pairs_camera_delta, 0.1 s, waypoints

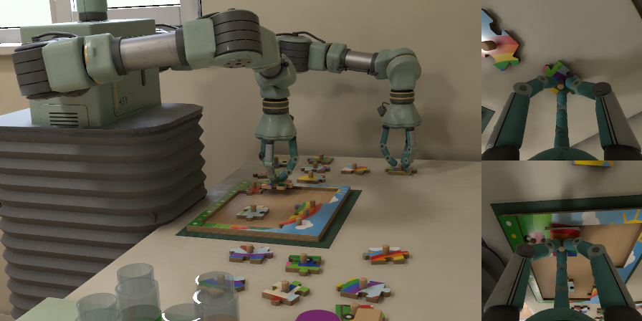R 82 36 1465, 2 97 25, 60 18 -78, 7, tips 0 -11 146, 10 6 146, -10 6 146. L 407 1 1604, 5 97 24, 65 -22 73, 17, tips 0 16 146, 15 -9 146, -14 -8 147. Base. Camera 439, -5 -97 -24

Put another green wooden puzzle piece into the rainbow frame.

R: position x=+1 y=+13 z=+5 rotation rx=+0.4 ry=+0.0 rz=-0.1 grip=-7 thumb thumb_x=+0 thumb_y=+6 thumb_z=-3 index index_x=-7 index_y=-5 index_z=-4 middle middle_x=+7 middle_y=-4 middle_z=-3 | L: position x=+1 y=+8 z=+2 rotation rx=-0.1 ry=+0.0 rz=+0.2 grip=-11 thumb thumb_x=+0 thumb_y=-6 thumb_z=+0 index index_x=-5 index_y=+4 index_z=+0 middle middle_x=+5 middle_y=+3 middle_z=+0
